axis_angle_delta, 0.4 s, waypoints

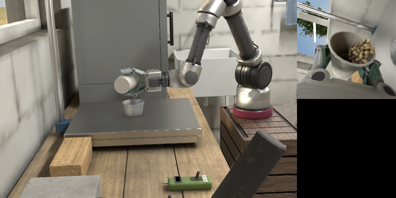R 836 142 181, 99 17 0, 0 1 -100, 74. Camera 744 1703 528, 0 -97 -26, -100 1 -4

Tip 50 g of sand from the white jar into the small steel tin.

position: -0.2 -0.6 0.1; gripper: 7.0
